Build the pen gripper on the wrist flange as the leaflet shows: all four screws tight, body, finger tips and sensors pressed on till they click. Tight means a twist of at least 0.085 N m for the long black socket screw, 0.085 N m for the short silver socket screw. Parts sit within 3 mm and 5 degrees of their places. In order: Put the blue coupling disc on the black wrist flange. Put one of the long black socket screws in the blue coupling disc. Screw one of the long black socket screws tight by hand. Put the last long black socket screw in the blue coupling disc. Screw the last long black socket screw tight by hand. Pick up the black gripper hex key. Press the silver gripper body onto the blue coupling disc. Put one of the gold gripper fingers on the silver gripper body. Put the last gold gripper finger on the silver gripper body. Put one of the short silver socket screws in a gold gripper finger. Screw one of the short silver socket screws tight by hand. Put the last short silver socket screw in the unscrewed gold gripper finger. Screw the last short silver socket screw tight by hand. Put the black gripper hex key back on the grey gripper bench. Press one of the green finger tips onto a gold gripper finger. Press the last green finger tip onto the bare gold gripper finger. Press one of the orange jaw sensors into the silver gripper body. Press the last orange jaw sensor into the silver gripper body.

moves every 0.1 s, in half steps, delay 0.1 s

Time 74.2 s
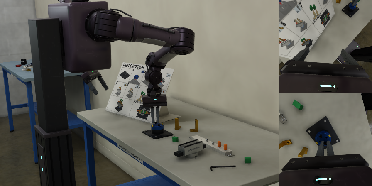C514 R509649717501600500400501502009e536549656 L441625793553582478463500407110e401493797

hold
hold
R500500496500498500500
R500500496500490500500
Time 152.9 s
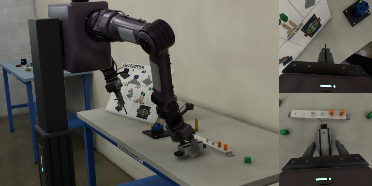C514 R542654642544584531559500419069e508536570 L469637764533594492478499402004e389533803

hold
R500500500500500500460
R500500500500500500460
R498498498500500500460
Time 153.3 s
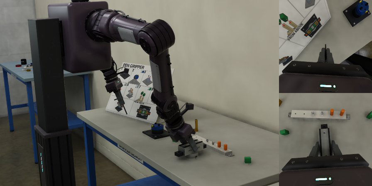C514 R542654642543585531559500419040e508536570 L469637764533594492478499402004e389533803

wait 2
R498490500
R498478504500496500500
R492460523500484498500
R479448544500470498500
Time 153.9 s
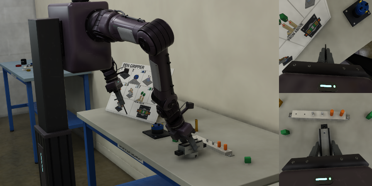C514 R542653642543585532560500420040e506535570 L469637764533594492478499402004e389533803

R469450565500458500500
R465458581500452500500
R465466589500452500500
R462472591502454500500
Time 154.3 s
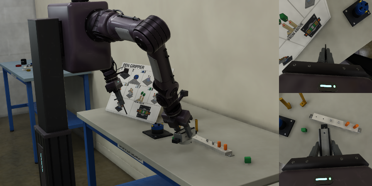C514 R536643655532585542580499441040e505533568 L469637764533594492478499402004e389533803

R462476591502454500500
R458478590500454500500
R458478590500456500500
R458480590502456500500
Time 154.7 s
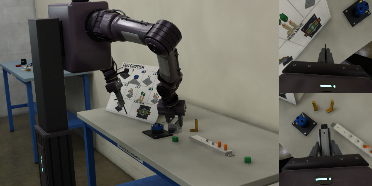C514 R528638676515585551596500473040e515538576 L469637764533594492478499402004e389533803

R458482590502454500500
R461484588500454498500
R461488586500452500500e559514591
R461492582500452500500e554508598
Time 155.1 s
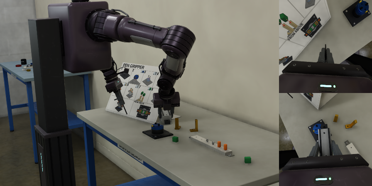C514 R519635696496585553600500508040e528543591 L469637764533594492478499402004e389533803

R464498573500456500500e543508593
R470506561502460500500e530510583
R480516538502472500500
R491522513502486500500
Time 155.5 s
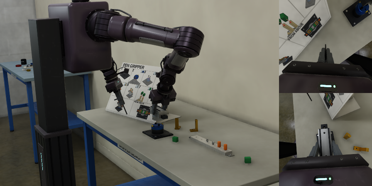C514 R511635713478585548591500541040e537545611 L469637764533594492478499402004e389533803

R496518500
R498506496
hold
R500498498
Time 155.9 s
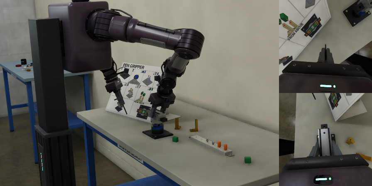C514 R510639715475584547588500547040e538547615 L469637764533594492478499402004e389533803

hold
hold
hold
hold
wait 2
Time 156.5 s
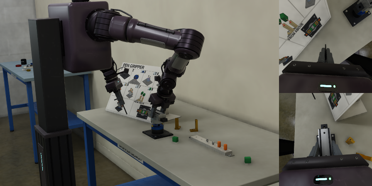C514 R510640715475584547588500547040e538547615 L469637764533594492478499402004e389533803

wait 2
R498500496
R498504496
R498506496
R498504498
R498504498
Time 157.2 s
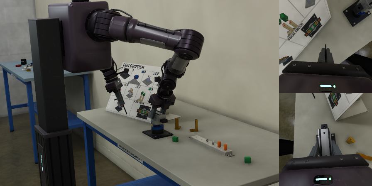C514 R510641715475584547588500547040e538548615 L469637764533594492478499402004e389533803

R498504498
R498502496
hold
R500498498
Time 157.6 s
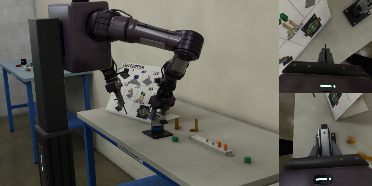C514 R510642715475584547588500547040e538549616 L469637764533594492478499402004e389533803

hold
hold
R500500498
R498506498
R498510496
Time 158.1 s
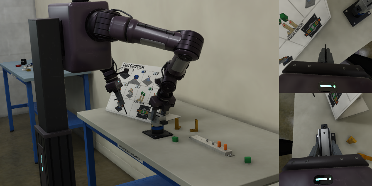C514 R510643715475584547588500547040e538549616 L469637764533594492478499402004e389533803

R498508498
R498508498
hold
R498504498
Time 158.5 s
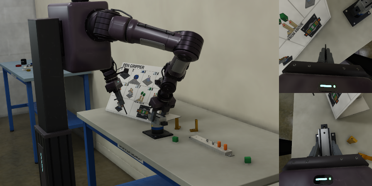C514 R510644715475584548588500547040e537549616 L469637764533594492478499402004e389533803

R498500498
R498496498
R498494498
hold
hold
